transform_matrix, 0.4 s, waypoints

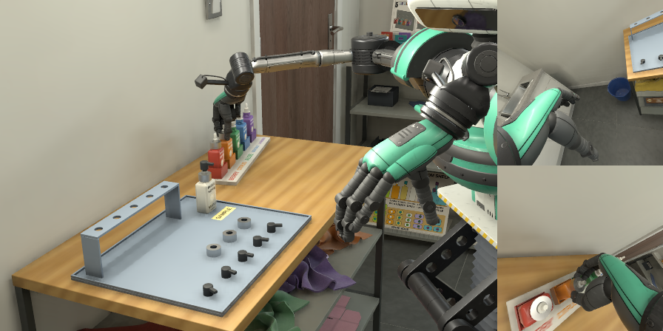R 468 -607 103, 1 0 -100, 22 -97 0, 22, tips 15 28 124, 24 66 126, 6 65 125, -10 42 56, -22 42 51. L 370 363 275, 0 0 -100, -100 0 0, 96, tips 15 12 123, 21 -106 124, 4 -106 125, -13 -107 122, -28 -104 102. Base. Camera 653 1094 636, -14 -93 -34, -99 16 -3
right matrix: 0.975 0.222 0.008 0.468 0.222 -0.975 0.002 -0.607 0.008 0.000 -1.000 0.103; gripper: 0.022; thumb: 0.015 0.028 0.124; index: 0.024 0.066 0.126; middle: 0.006 0.065 0.125; ring: -0.010 0.042 0.056; little: -0.022 0.042 0.051
left matrix: -0.001 -1.000 0.000 0.370 -1.000 0.001 0.000 0.363 0.000 0.000 -1.000 0.275; gripper: 0.096; thumb: 0.015 0.012 0.123; index: 0.021 -0.106 0.124; middle: 0.004 -0.106 0.125; ring: -0.013 -0.107 0.122; little: -0.028 -0.104 0.102
base: 0.000 0.000 0.000

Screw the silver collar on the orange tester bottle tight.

right matrix: 0.839 -0.544 0.002 0.468 -0.544 -0.839 -0.009 -0.607 0.007 0.006 -1.000 0.104; gripper: 0.008; thumb: 0.017 0.042 0.121; index: 0.023 0.058 0.124; middle: 0.006 0.058 0.123; ring: -0.011 0.043 0.055
left matrix: -0.001 -1.000 -0.001 0.370 -1.000 0.001 -0.001 0.364 0.001 0.001 -1.000 0.274
